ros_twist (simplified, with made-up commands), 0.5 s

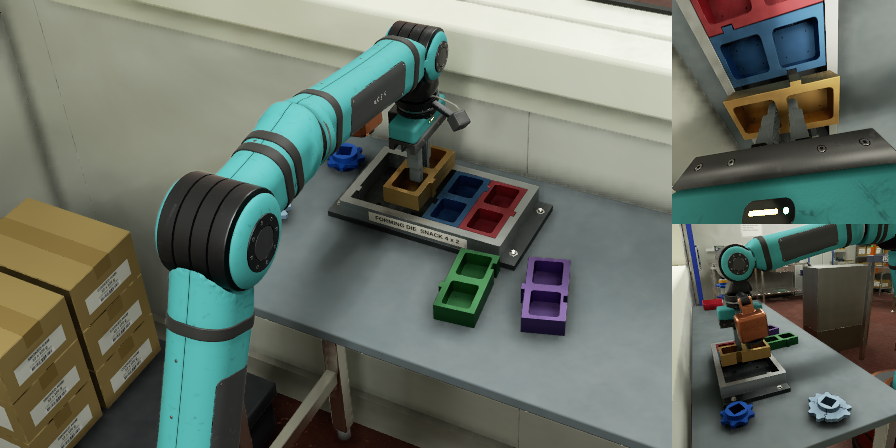R 828 182 880, 0 0 -100, -98 -18 0, 14. Camera -315 -725 1990, 55 54 -64, 64 -76 -8

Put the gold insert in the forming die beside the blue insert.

twist: {linear: {x: 0.001, y: -0.001, z: -0.009}, angular: {x: -0.02, y: -0.02, z: 0.00}}
gripper: {position: 0.001}
